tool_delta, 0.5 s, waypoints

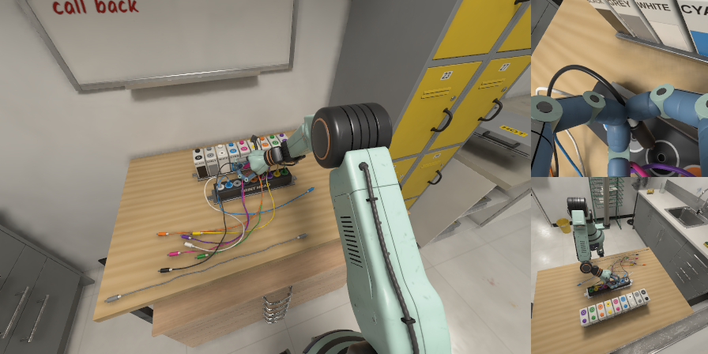R -118 538 596, -85 50 17, 53 81 24, 1, tips 0 -2 132, 11 7 132, -9 5 131. Base. Camera 646, 0 70 72, 100 0 0

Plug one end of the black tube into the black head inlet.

R496508505501500501499t500502499i497497498m503499499 B500500500
